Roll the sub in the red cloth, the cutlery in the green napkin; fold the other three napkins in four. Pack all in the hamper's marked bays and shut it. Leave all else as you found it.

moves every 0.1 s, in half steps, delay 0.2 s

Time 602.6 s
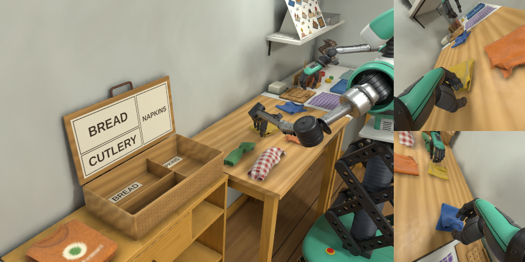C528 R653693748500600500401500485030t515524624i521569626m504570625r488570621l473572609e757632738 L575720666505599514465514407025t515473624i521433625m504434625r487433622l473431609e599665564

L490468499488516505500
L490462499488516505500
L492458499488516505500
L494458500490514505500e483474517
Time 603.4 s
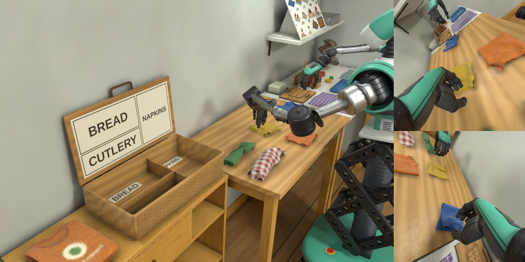C528 R653693748500600500401500485030t515524624i521569626m504570625r488570621l473572609e757632738 L572709664500600500449500414025t515473624i521433625m504434625r487433622l473431609e594659571

hold
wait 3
L502502502
hold
hold
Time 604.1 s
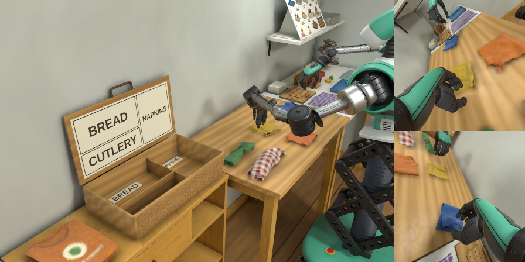C528 R653693748500600500401500485030t515524624i521569626m504570625r488570621l473572609e757632738 L572709664500600500449500414025t515473624i521433625m504434625r487433622l473431609e594659571

hold
R480512499500494500500t500495500i500505500m500505500r500506500l500506500 L513498519500506502500t500505500i500494500m500494500r500494500l500494500
R458524499502488498500i500506500m500506500 L525500540500512502500t500509500i500491500m500491500r500491500l500491500
R448530500502486498500 L532502550498514500500
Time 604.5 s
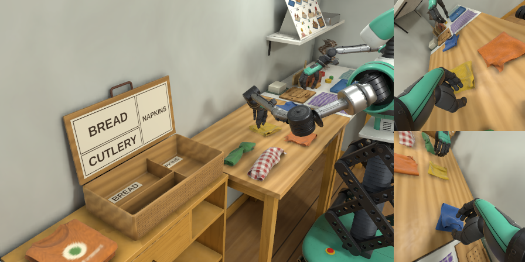C528 R652694748500600500401500483033t515523624i521571626m504571626r488571622l473573609e755632739 L573709666500600500447500415027t515474624i521432625m504432625r487432622l473430609e594659572

R448530500502486498500t500498500e439504519 L530504548498512500500t500504500
R454528499500486498500 L527504546498512502500
R456526497502486498500 L527504542498514502500
R462528497502486498500 L527506538498514502500
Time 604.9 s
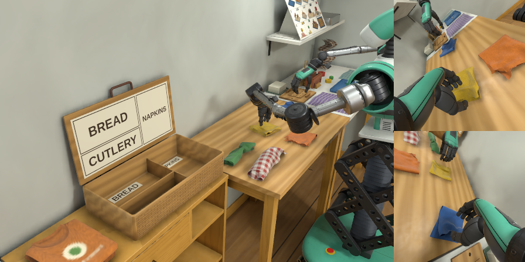C528 R640701748502600500404502472041t515519624i521575626m504575626r488576621l473577609e742634743 L580710677499600498439498421042t515482624i521425625m504425625r487424622l473423609e594660582

R462528497502486500500 L525506536498512502500
R466528499502488500500 L523508534500510502500
R468528498502490498500 L520510533500510502500
R470528498500492498500 L520512531500508502500
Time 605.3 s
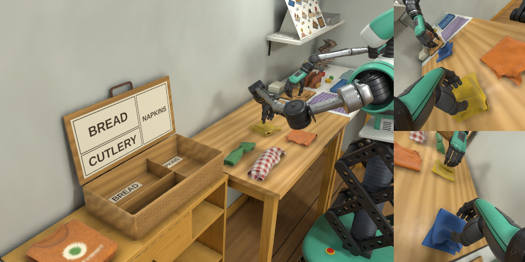C528 R632707748503600502407504463041t515519624i521575626m504575626r488576621l473577609e732637744 L585712684497600497432496427042t515482624i521424625m504425625r487424622l473423609e595661591

R472528496500492500500 L518512529498508502500
R474526498502490500500 L518516527498508500500
R476526498502490500500 L518518525498508500500
R478526498502492498500 L516520523500508502500
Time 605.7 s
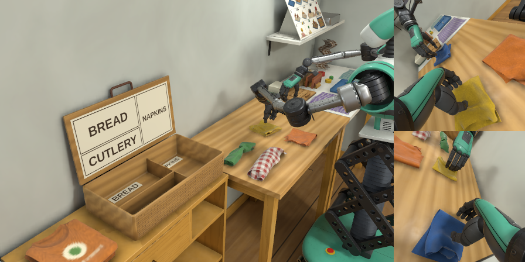C528 R627713747505600502410505456041t515519624i521575626m504575626r488576621l473577609e724640744 L589715690497600496428495431042t515482624i521424625m504425625r487424622l473423609e597661599

R482524497502492498500 L511518519500506502500
R490516499 L507510512500504502500
hold
hold
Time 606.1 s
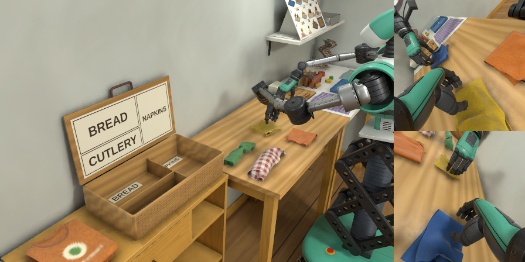C528 R624717747506600503412506452041t515519624i521575626m504575626r488576621l473577609e718643743 L591718694496600496425494434042t515482624i521424625m504425625r487424622l473423609e599662604

hold
R500498498
L500500500
R500506500 L500506500
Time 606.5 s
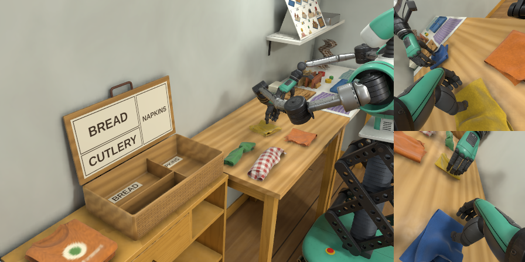C528 R624717747505600503412506453041t515519624i521575626m504575626r488576621l473577609e718643743 L591718694495600496425494434042t515482624i521424625m504425625r487424622l473423609e599662604

R500516500e496502498 L502514500
R498524500e492504499 L502520500
R498526500e490508499 L500522502
R498528500 L500524502
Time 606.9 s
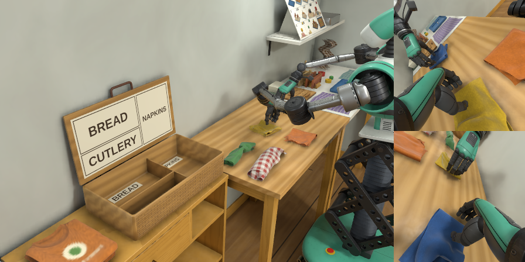C528 R623721747505600503412506453041t515519624i521575626m504575626r488576621l473577609e717643743 L591721694495600496425494434042t515482624i521424625m504425625r487424622l473423609e600663604

R498526500 L502520502
R498522498 L502516500
L500508500
Ri500501500
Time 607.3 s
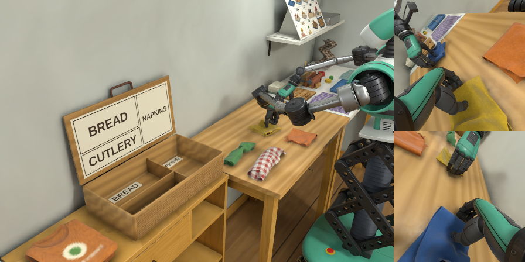C528 R623725747505600503412506453041t515519624i521574626m504575626r488576621l473577609e715645742 L591724694495600497425494434041t515482624i521425625m504425625r487424622l473423609e601665605

Li500499501
hold
Ri500502500
Ri500501500m500499500 Lt500499500i500499501r500501500
R502504502t500505500i500496500m500495500r500495500l500495500 Lt500494500i500504500m500505500r500506500l500505500
R504504502500500500500 L496508496i500505500
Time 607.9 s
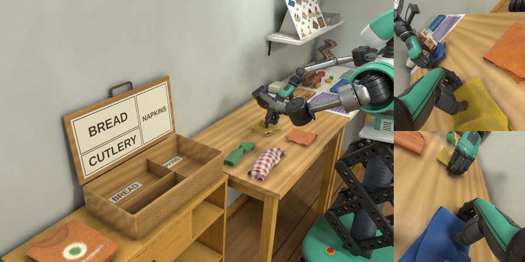C528 R623725747505600503412506453041t515519624i521574625m504575625r488576621l473577609e715646742 L591724694496600497425495434040t515481624i521426625m504425625r487425622l473423609e601665605

R506504504t500505500i500495500m500495500r500495500l500495500 L496508494498500500500t500495500i500506500m500505500r500506500l500505500
R506504504t500504500i500495500m500495500r500495500l500495500 L494508494t500496500m500505500r500506500l500505500
R506504504t500504500i500495500m500495500r500495500l500495500 L493508492500500500500t500496500i500506500m500505500r500506500l500505500e498494496
R504504502500500500500t500504500i500495500m500494500r500495500l500495500 L491508493t500495500i500507500m500505500r500506500l500505500e498494496
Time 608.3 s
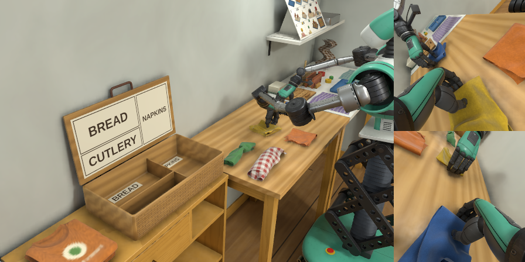C528 R623725747504600503412505453030t515524624i521570625m504569626r488569622l473571609e716646742 L591724694497600497425495434030t515475625i521428626m504431625r487432622l472429609e601665605

R504504504t500504500i500494500m500494500r500495500l500495500 L491508493t500495500i500508499m500505500r500506500l500505500e498498496
R506504504t500504500i500494500m500494500r500495500l500495500 L494508494t500495500i500508499m500505500r500506500l500505500
Rt500504500i500494500m500494500r500495500l500495500 L494508494t500495500i500508499m500505500r500506500l500505500
R506504504500500500500t500504500i500493500m500494500r500495500l500495500 L494506494t500495500m500505500r500506500l500505500
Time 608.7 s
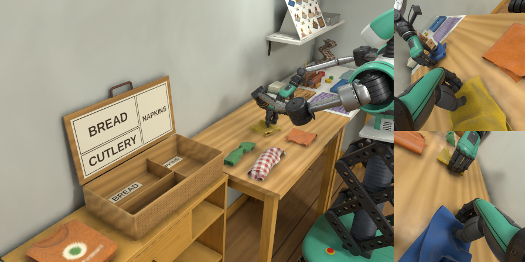C528 R624725748504600503412504453018t515529624i521564626m504561626r488562622l472563609e717646742 L590724693497600498425496434016t515469625i521436625m504439625r487441622l472437609e600664604

Rt500505500i500493499m500494499r500495500l500495500 L494506494500500500500t500495500i500505500m500505500r500506500l500505500
R506506504t500505500i500492499m500493499r500495500l500495500 L494506494t500494500i500505500m500506500r500506499l500506500
R506504504498500500500t500505500i500493500m500494500r500495500l500495500 L494508494t500493499i500506499m500506499r500507499l500506500
R504504504t500505500i500495500m500495500r500495500l500495500 Lt500493499i500506499m500507499l500506500
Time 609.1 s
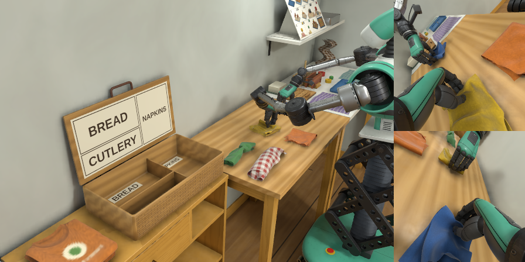C528 R625725748503600503412504453005t515534625i521556626m504553625r488555622l472557609e718646742 L589724693497600498425496434007t515464625i521442626m504444626r487449622l472444609e600664604

R502506504t500506500i500493500m500494500r500495500l500495500 L496508496500500498500i500506500m500507499l500506500
Rt500507499i500492498r500495500l500494500 Lt500498499m500502499
R502506502t500502499r500495500 Li500507499
Rt501510497m501495497 Lt501490497i499505498m500505498
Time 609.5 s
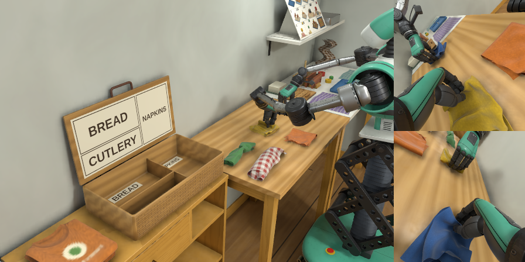C528 R625725748503600502412503453000t515536625i521552626m503550627r488549622l472550610e718646742 L589724693498600499425497434004t515464625i521445626m504446626r487453621l472450610e600664604

Rt502522493i499490496m501493496 Lt502479493i499510496m501508497
Rt504531487i498485493m501490494 Lt503470487i498514493m501510495
Rt504533485i498484492 Lt504469486i499516493m501510495
Li499516493
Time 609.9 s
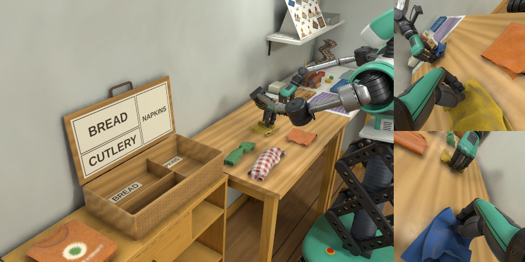C528 R626725748503600502412503453000t515537625i521553626m502549627r488547622l472548609e718646743 L589724693498600498425497434001t514462625i521446626m504446626r487453621l472451609e600664604

hold
hold
hold
R504492502 L496494496
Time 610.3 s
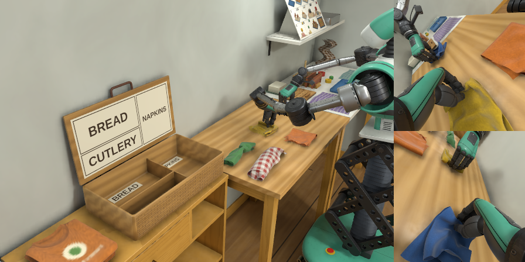C528 R626725748503600502412503453000t514539625i519554626m501549626r488547622l472548609e718646743 L589724692498600498425497434000t514461624i519446626m504446626r487453621l472451609e600664604

R506480504 L494480494
R506468506t504530486 L494470494
R506464504 L496466494
R508466503 L496466494
R508468501 L496466494
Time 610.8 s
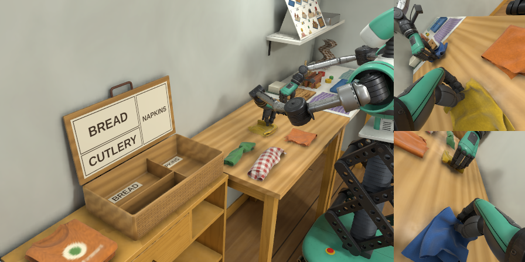C528 R627721749503600502412503453000t514539624i519554626m501549626r488547622l472548609e721644743 L588720692498600498425497434000t514461624i519446626m504446626r487453621l472451609e598662602

R506466504 L496466494
R506468504 L494468494
R504480502 L498480496
hold
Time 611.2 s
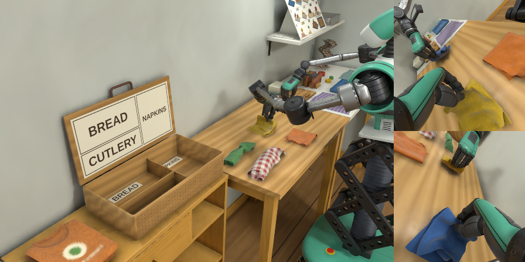C528 R628713750503600502412503453000t514539624i519554626m502549626r488547622l472548609e724641744 L587712690497600498425497434000t514461624i519446626m504446626r487453621l472451609e597660600

hold
R500500500
hold
hold
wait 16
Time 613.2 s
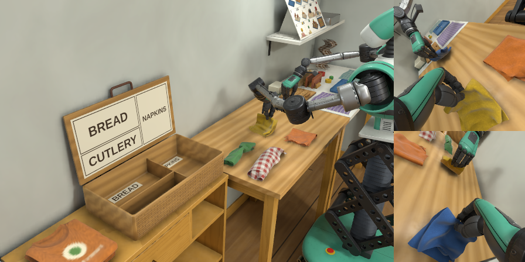C528 R628712750503600501412503453000t514539624i519554626m502549626r488547622l472548609e724641744 L587711690498600498425497434000t514461624i519446626m504446626r487453621l472451609e597660600

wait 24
R506484504 L494484494
R510468505e512482503 L487468489
R510460505e514478503 L485458487
R510460503 L487460487
R508458503 L489460491
R506458504 L491458493
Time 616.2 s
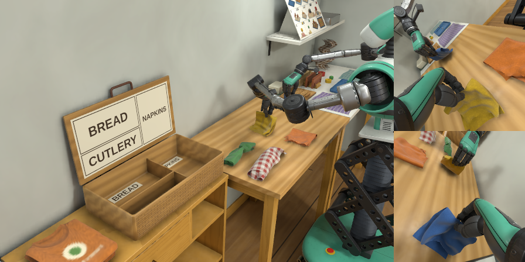C528 R630706751503600502412503453000t514539624i519554626m502549626r488547622l472548609e727637744 L584705688497600498425497434000t514461624i519446626m504446626r487453621l472451609e595657598

R504456502 L494454494500498500500
R502454500500502502500 L496454494502498498500e491478491
R500452500498504502500 L498454494502496498500
R502452500498504502500 L498452496502496498500
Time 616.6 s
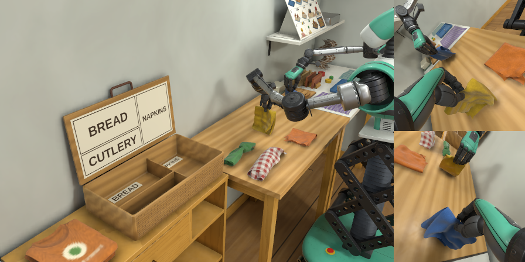C528 R631696751502600502412503453000t514539624i519554626m502549626r488547622l472548609e729635744 L583695687498600499426498433000t514461624i519446626m504446626r487453621l472451609e593654597

R502452500498504502500 L498452496502496498500
R502454500498504502500 L498452498502496498500
R500468500 L498470498
L500488500
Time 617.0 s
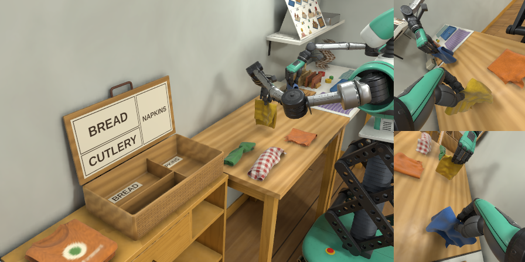C528 R631686751500600500410501456000t514539624i519554626m502549626r488547622l472548609e731632744 L582685686499600500428500431000t514461624i519446626m504446626r487453621l472451609e592650595

hold
hold
hold
hold
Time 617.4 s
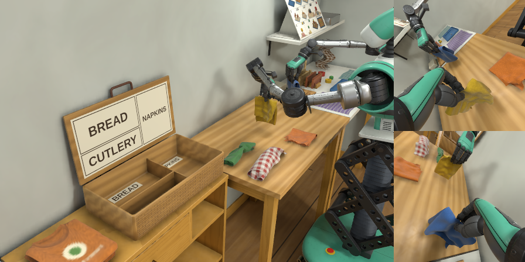C528 R631685751500600500410500456000t514539624i519554626m502549626r488547622l472548609e731632744 L582684686500600500428500431000t514461624i519446626m504446626r487453621l472451609e592650596

R502500498500500502500
hold
R500498500
hold
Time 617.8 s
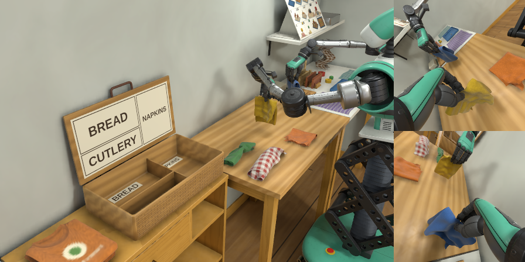C528 R631685751500600500410500456000t514539624i519554626m502549626r488547622l472548609e732632744 L582684686500600500428500431000t514461624i519446626m504446626r487453621l472451609e592650596

hold
hold
hold
hold
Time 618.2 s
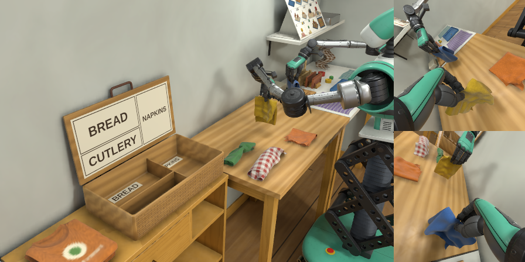C528 R631685751500600500410500456000t514539624i519554626m502549626r488547622l472548609e732632744 L582684686500600500428500431000t514461624i519446626m504446626r487453621l472451609e592650596

hold
hold
hold
hold
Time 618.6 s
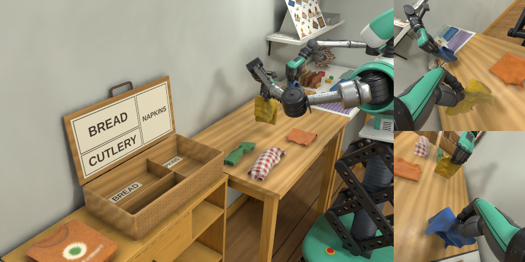C528 R631685751500600500410500456000t514539624i519554626m502549626r488547622l472548609e732632744 L582684686500600500428500431000t514461624i519446626m504446626r487453621l472451609e592650596

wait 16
R500492498500508500500 L496492500500488500500
R498482496500516500500 L492486501500476500500
R498478494500520500500 L490482499500470500500
R497478492500518500500 L490482499500468500500
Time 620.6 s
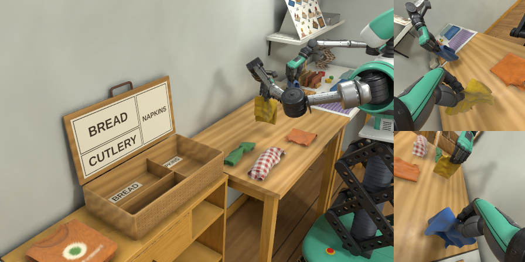C528 R631683751500600500408500461000t514539624i519554626m502549626r488547622l472548609e733632744 L581683686500600500434500425000t514461624i519446626m504446626r487453621l472451609e592650594

R498478494500518500500 L492482499500468500500
R498478494500520500500 L490484501500468500500
R498480494500520500500 L490484501502470500500
R498482494500518500500e506488500 L490484501500470500500
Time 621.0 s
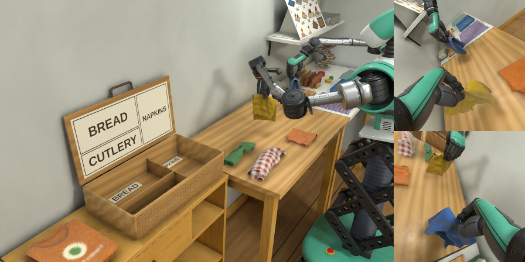C528 R630679750500600500403500474000t514539624i519554626m502549626r488547622l472548609e734630744 L579679686500600500453500412000t514461624i519446626m504446626r487453621l472451609e591649590

R498482494500518500500e506486500 L492486501500470500500e495488482
R498482494500520502500 L492486503500468500500
R495482492500520502500 L490484503500468500500
R495482492500518500500 L492486503500470500500
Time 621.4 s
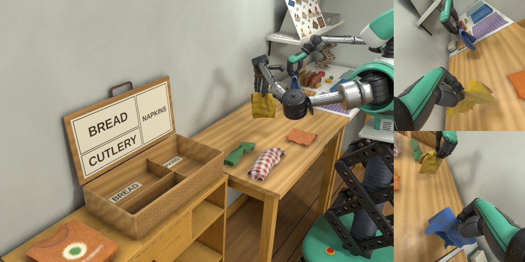C528 R629675748499600500400499490000t514539624i519554626m502549626r488547622l472548609e736628744 L577676687500600500476500403000t513461624i519446626m504446626r487453621l472451609e590647586

R498484494500518500500 L492486503500470500500
R498486494500518500500 L492486505500470500500
R496486494500520500500 L492486505500468500500
R495486492500520500500 L492488505500468500500
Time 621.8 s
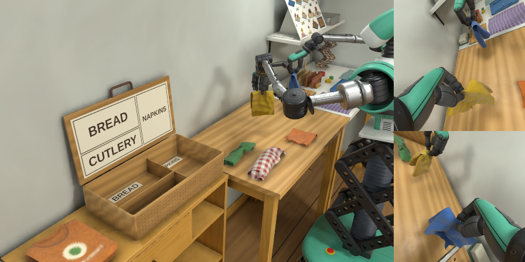C528 R629672748499600501400499502000t514539624i519554626m502549626r488547622l472548609e736627744 L575673687500600500495500400000t513461624i519446626m504446626r487453621l472451609e590646584

R495486492500520500500 L492488505500468500500
R495486492498520500500 L492488507500468500500
R495486492498520500500 L492488507500466502500
R495488492500520500500 L494488506500466502500
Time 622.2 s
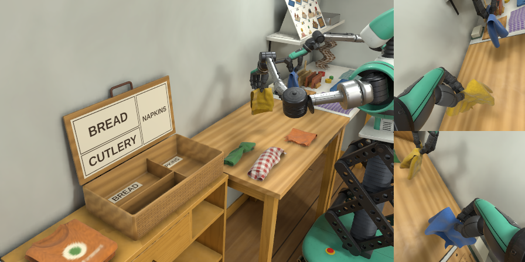C528 R627669746499600500402499519000t514539624i519554626m502549626r488547622l472548609e735625744 L573671689501600500522500402000t513461624i519446626m504446627r487453621l472451609e589645584

R495488492500520500500 L492488507500468500500
R495488492500520500500 L492488505500468500500
R495488492500520500500 L492488505500468500500
R493490492500520500500 L492490507500466500500
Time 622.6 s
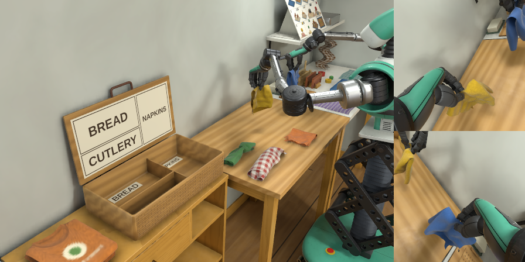C528 R627667745499600500405499531000t514539624i519554626m502549626r488547622l472548609e734624744 L572668690500600500542500409000t513461624i519446626m504446627r487453621l472451609e589643586

R493490492500520500500e484484499 L492490507500466500500
R495490492500520498500 L492490507498468500500
R495488492500520500500 L492488507498468502500
R495494490500520500500 L492492505500466500500
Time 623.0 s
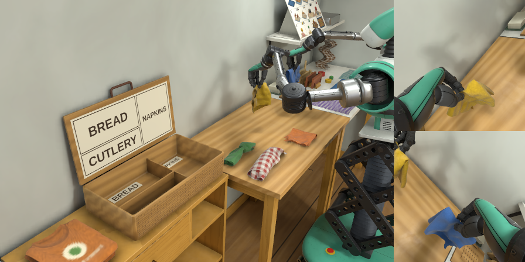C528 R625664743500600500411500546000t514539624i519554626m502549626r488547622l472548609e731622744 L570666691500600500564500424000t512461624i519446626m504446627r487453621l472451609e589641589

R493492492500520500500 L490490507500466500500
R493492492500520500500 L490492507500470500500
R496494494 L496494504500482502500
hold
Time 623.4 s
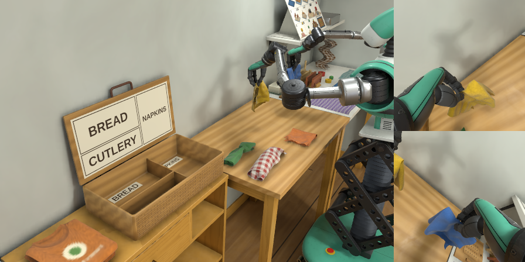C528 R624663742500600500418500557000t514539624i519554626m502549626r488547622l472548609e728621744 L568665693500600500579500438000t512461624i519447626m504445627r487453621l472451609e590640594

hold
hold
hold
hold
